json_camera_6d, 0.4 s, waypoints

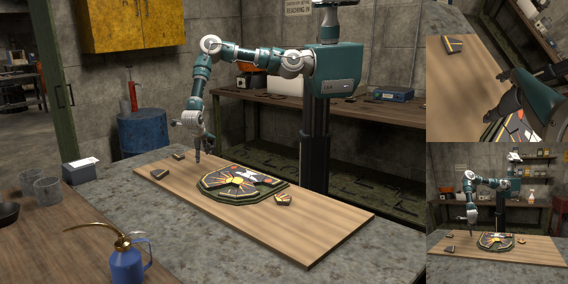R -42 61 1544, 6 95 31, 42 -30 86, 95, tips 15 -8 124, 24 102 126, 6 102 125, -10 40 66, -21 39 60. Base. Camera 636, -6 -95 -32
{"arm": {"position": [-0.042, 0.061, 1.544], "rotation": [-0.908, -0.078, 0.412, 0.415, -0.302, 0.858], "gripper": 0.095, "thumb": [0.015, -0.008, 0.124], "index": [0.024, 0.102, 0.126], "middle": [0.006, 0.102, 0.125], "ring": [-0.010, 0.040, 0.066], "little": [-0.021, 0.039, 0.060]}, "base": [0.000, 0.000, 0.000]}

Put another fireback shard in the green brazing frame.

{"arm": {"position": [-0.122, 0.033, 1.644], "rotation": [-0.626, -0.214, 0.750, 0.778, -0.240, 0.581], "gripper": 0.095, "thumb": [0.015, -0.009, 0.124], "index": [0.024, 0.102, 0.126], "middle": [0.006, 0.102, 0.125], "ring": [-0.010, 0.040, 0.066], "little": [-0.021, 0.039, 0.060]}, "base": [0.000, 0.000, 0.000]}
